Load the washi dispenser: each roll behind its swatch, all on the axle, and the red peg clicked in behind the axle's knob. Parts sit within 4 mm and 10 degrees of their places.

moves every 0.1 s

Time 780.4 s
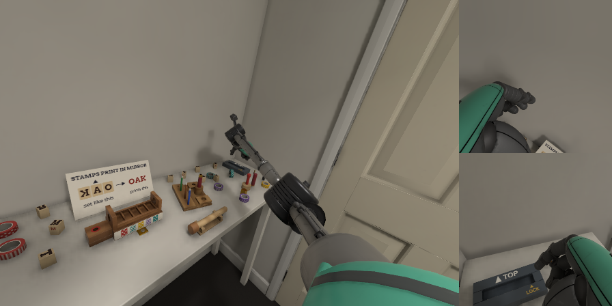C519 R529565446479576562595500532041t515509624i515585625m506543574r490540566l479539560e549547331 L427495266512532594599490490096t515512623i521394624m504394625r487393622l472396602e400529169 E452510

hold
hold
E505502
E524511
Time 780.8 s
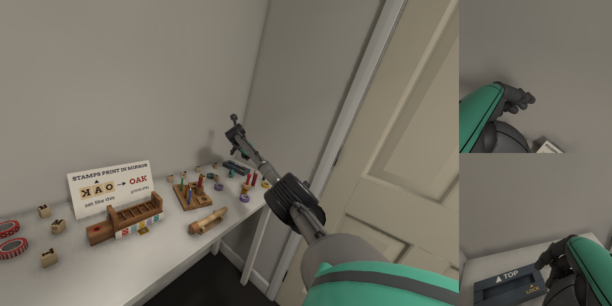C519 R530565446479576562595500532041t515509624i515585625m506543574r490540566l479539560e550547331 L427495267512532594599490490096t515512623i521394624m504394625r487393622l472396602e400529170 E452510

E553523
E577534
E583537
E566530
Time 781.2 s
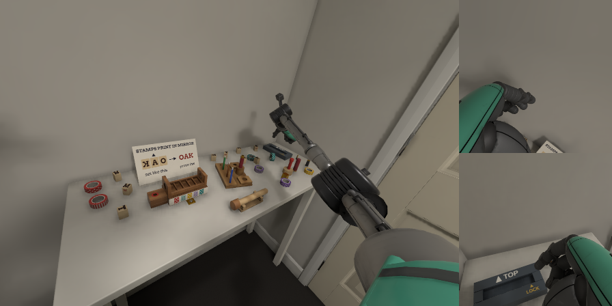C529 R588561432496576565600500505041t515509624i515585625m506543574r490540566l479539560e577543316 L441491286537532587593490464096t515512623i521394624m504394625r487393622l472396602e390525200 E467517

hold
hold
hold
hold
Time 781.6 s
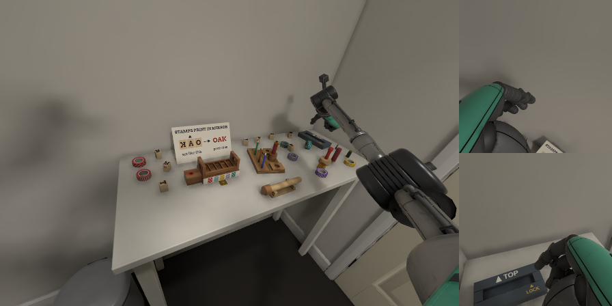C533 R614559420505576565600500492041t515509624i515585625m506543574r490540566l479539560e588541307 L450489295548532582587490452096t515512623i521394624m504394625r487393622l472396602e387523216 E475520

hold
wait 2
R499500500498498498500
R499501500496496496500
R498503500492493493500
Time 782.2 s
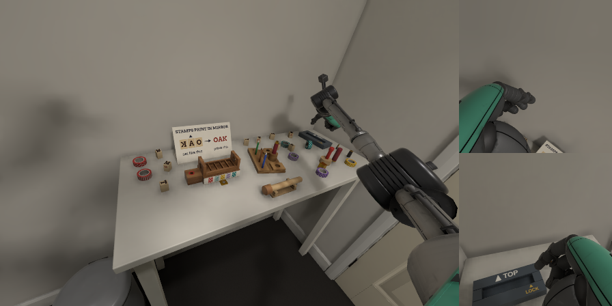C533 R614560420505577563600497495041t515509624i515585625m506543574r490540566l479539560e588541307 L450489295548532582587490452096t515512623i521394624m504394625r487393622l472396602e387523217 E475521

R496504500489490489500
R495505500486487486500
R494507501484485484500
R493508501482483482500
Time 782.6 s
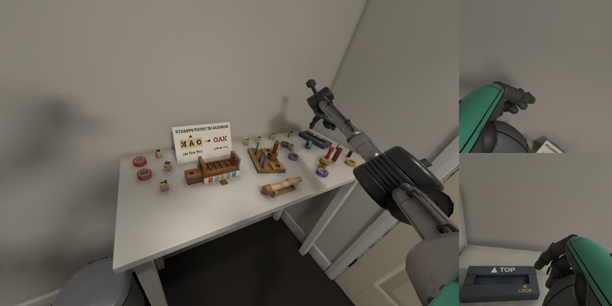C533 R612563419511587548596479516041t515509624i515585625m506543574r490540566l479539560e586541308 L450489295548532582587490452096t515512623i521394624m504394625r487393622l472396602e387523217 E475521

R493509501480481481500
R493509500479481480500
R492510500479481479500
R491510500479480479500
